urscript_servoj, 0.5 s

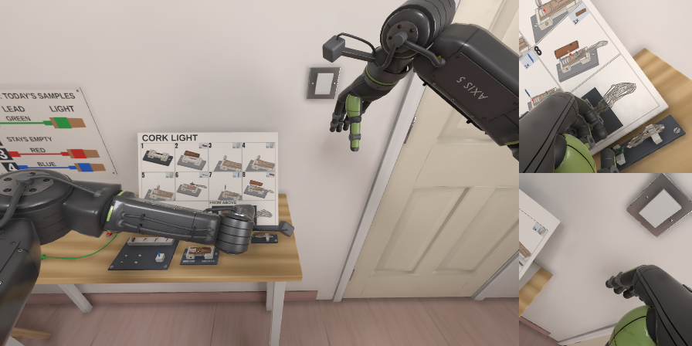R joints 111 38 -70 84 -104 98 -138, 549 -205 1108, 0 0 -100, 100 0 0, 96, tips 15 -12 123, 21 106 124, 4 106 125, -13 107 122, -28 104 102. L joints 100 21 -110 111 39 -76 104, 523 23 827, 24 -2 -97, -97 0 -24, 4, tips 18 -33 106, 18 -61 108, 6 -43 74, -10 -41 66, -21 -39 60. Torso joints 283. Base. Camera 113 -2 1275, 85 -2 -52, -2 -100 0
servoj([1.9322, 0.6653, -1.2252, 1.4587, -1.8122, 1.7083, -2.4035]) # right
rq_move(0) # right
set_thumb([0.015, -0.012, 0.123]) # right
set_index([0.021, 0.106, 0.124]) # right
set_middle([0.004, 0.106, 0.125]) # right
set_ring([-0.013, 0.107, 0.122]) # right
set_little([-0.028, 0.104, 0.102]) # right
servoj([1.7386, 0.3737, -1.9247, 1.9323, 0.6855, -1.3209, 1.8132]) # left
rq_move(243) # left
set_thumb([0.018, -0.033, 0.106]) # left
set_index([0.018, -0.061, 0.108]) # left
set_middle([0.006, -0.043, 0.074]) # left
set_ring([-0.010, -0.041, 0.066]) # left
set_little([-0.021, -0.039, 0.060]) # left
set_torso([0.283])
set_base([0.000, 0.000, 0.0000])

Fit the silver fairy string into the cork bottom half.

servoj([1.7086, 0.3670, -1.9366, 1.9226, 0.6513, -1.3182, 1.8291]) # left
set_index([0.018, -0.062, 0.108]) # left
set_ring([-0.010, -0.041, 0.065]) # left
